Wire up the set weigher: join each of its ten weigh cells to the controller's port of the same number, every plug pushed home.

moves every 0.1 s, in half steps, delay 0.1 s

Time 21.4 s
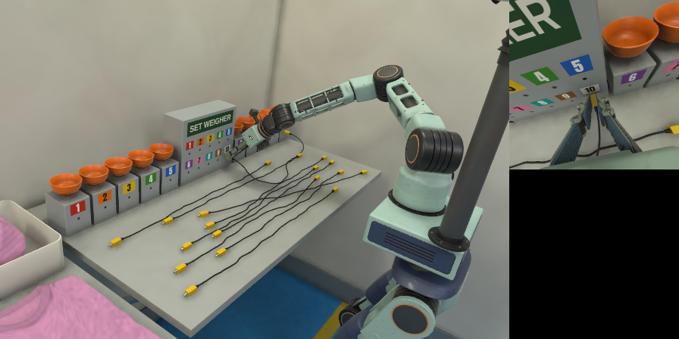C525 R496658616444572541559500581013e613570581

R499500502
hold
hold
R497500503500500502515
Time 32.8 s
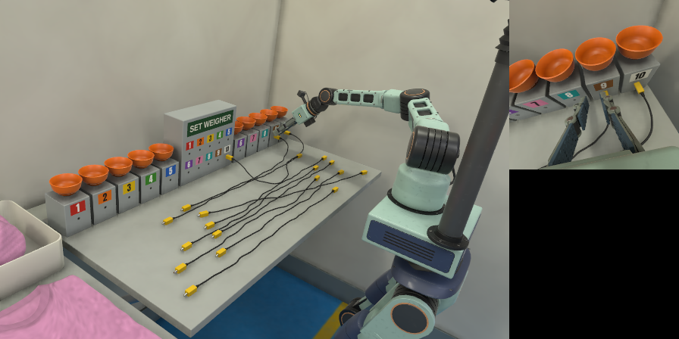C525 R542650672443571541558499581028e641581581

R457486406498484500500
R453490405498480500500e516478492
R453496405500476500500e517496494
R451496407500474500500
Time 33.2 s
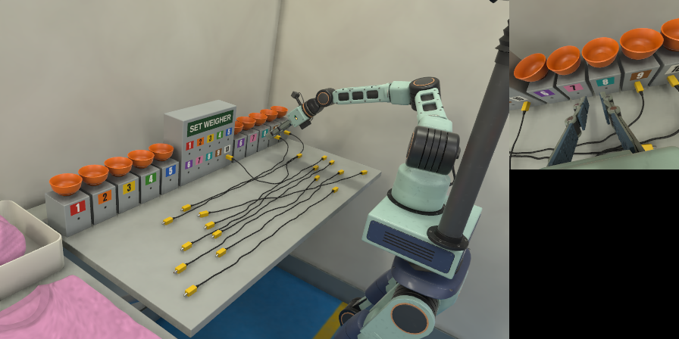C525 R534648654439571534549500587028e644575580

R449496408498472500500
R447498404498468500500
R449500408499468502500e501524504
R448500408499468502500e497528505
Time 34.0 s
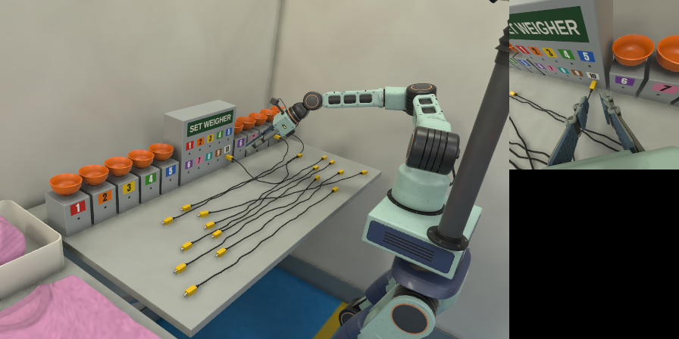C525 R512648614430571504505500600028e642580581

R445502407498466500500e461530510
R446504409500466500500e455530510
R446504409500466500500e451528509
R449504412498468500500e446524508
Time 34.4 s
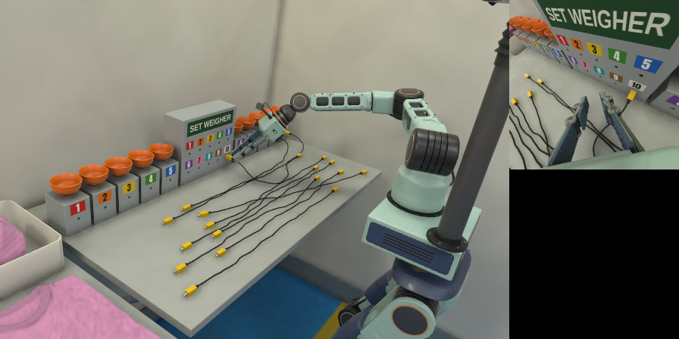C525 R500649594431571486479500598028e634585583

R448506410498470500500e446524506
R447506413500472502500e439522503
R446506411500472502500e436516502
R446506411500474500500
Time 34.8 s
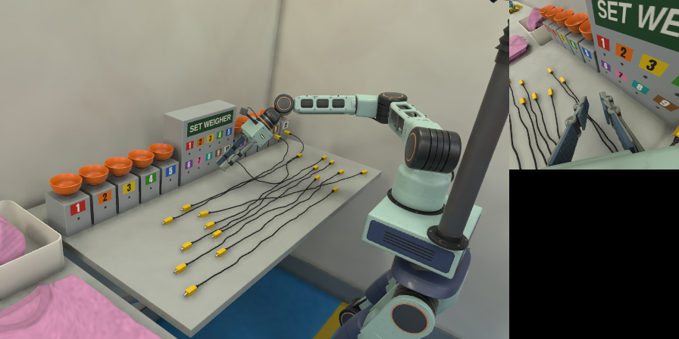C525 R489650574436571470458500591028e621590584

R448508410500476500500
R448510410500478500500e430518491
R450514412500480500500e433524488
R451516413500484500500
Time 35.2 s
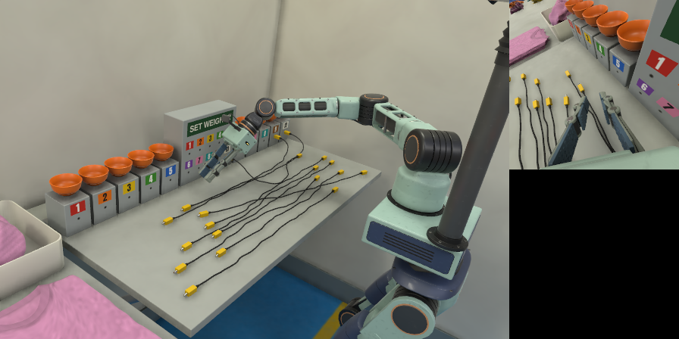C525 R477652555443571459442500582028e606592583

R457520422
R465522435
R477526458500500502500
R488528476
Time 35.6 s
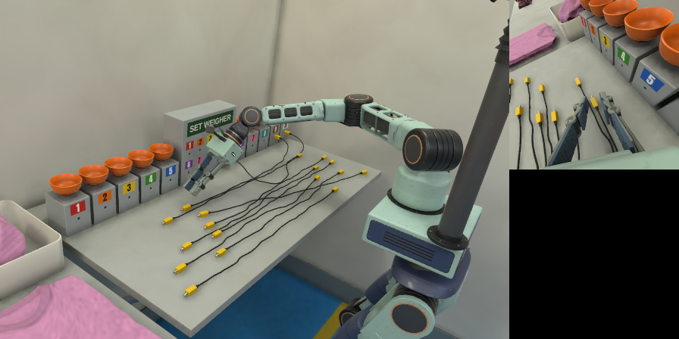C525 R468656539445571456438500578028e594594580

R496518491
hold
hold
R499506502500488500490
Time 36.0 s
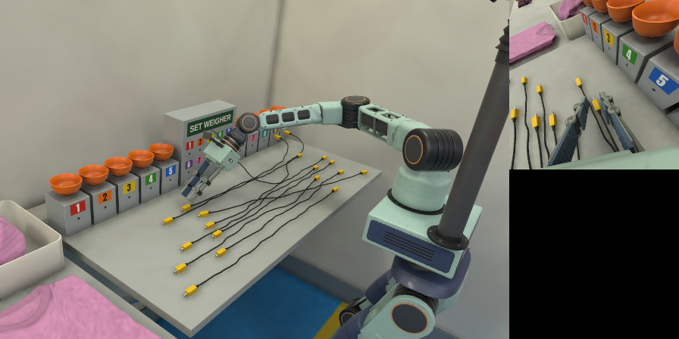C525 R467660537445571456438500578028e591595579

R497512505500476500500e479542489
R497516505500470500500e473548484
R499516502500472500500e464534482
R498514500500484500500
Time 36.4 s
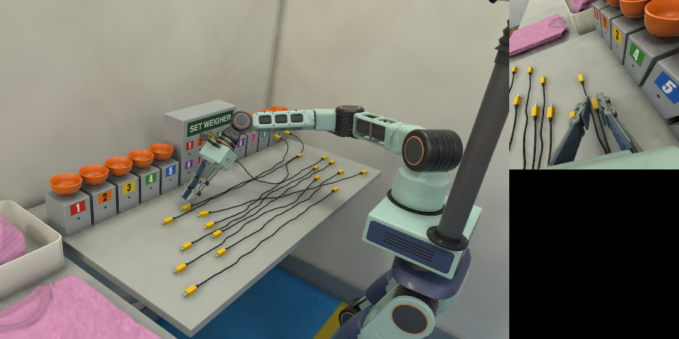C525 R467662538453571447425500566018e588602577

R500512500
R500512500500500500500
R500514500
R500514500
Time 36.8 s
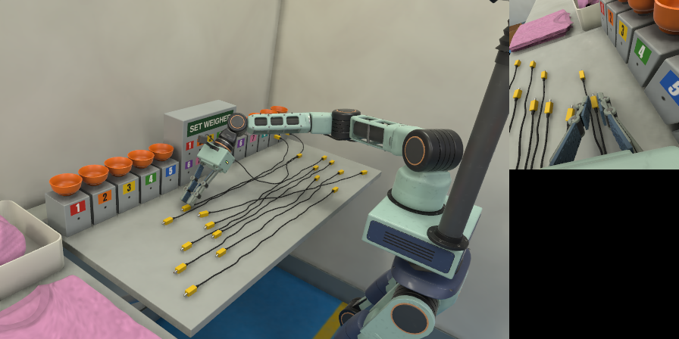C525 R467665538456571445422500563018e585605575

R500510500
R500506500
hold
hold
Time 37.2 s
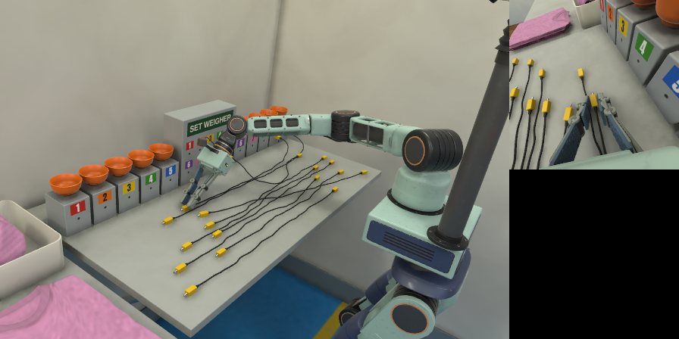C525 R467667538456571445422500563018e585606575

R500500500500500500482
hold
hold
hold
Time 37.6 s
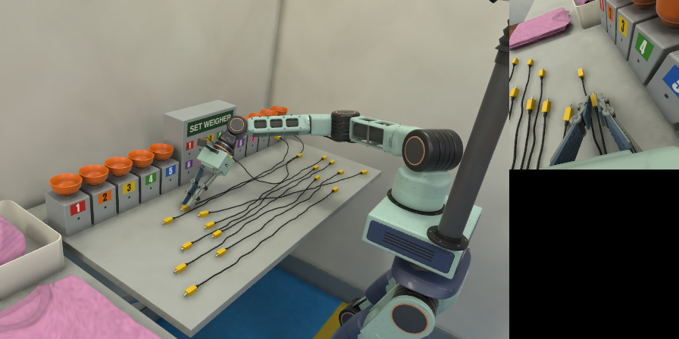C525 R467667538456571445422500563014e585606575

hold
hold
hold
hold
R503486505
